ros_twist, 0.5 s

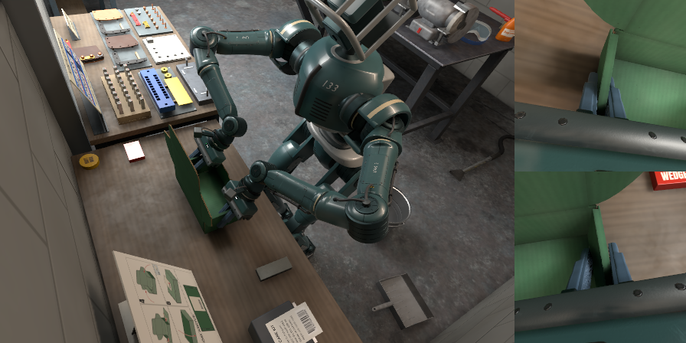R 498 -58 824, 65 -13 -75, 2 -98 19, 24. L 493 165 814, 59 1 -81, 1 -100 0, 9. Base. Camera 727 595 1647, -39 -51 -77, -87 48 13

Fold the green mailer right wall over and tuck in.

right_twist: {linear: {x: 0.000, y: 0.000, z: -0.012}, angular: {x: -0.03, y: 0.00, z: 0.01}}
right_gripper: {position: 0.021}
left_twist: {linear: {x: 0.000, y: 0.000, z: 0.000}, angular: {x: 0.00, y: 0.00, z: 0.00}}
left_gripper: {position: 0.000}
cmd_vel: {linear: {x: 0.000, y: 0.000}, angular: {z: 0.000}}
